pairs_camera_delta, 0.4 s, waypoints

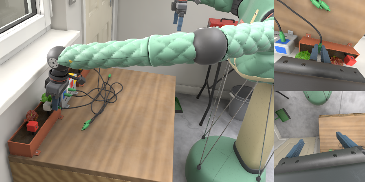R 214 -350 1416, -8 85 51, 4 52 -86, 110. L -316 58 1047, -22 83 52, -14 50 -85, 12. Camera 710, 8 -86 -51

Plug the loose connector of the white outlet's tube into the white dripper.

R: position x=-4 y=+1 z=+1 rotation rx=+0.0 ry=+0.0 rz=-0.1 | L: position x=+0 y=+1 z=+2 rotation rx=-0.1 ry=-1.5 rz=+1.2 grip=-12
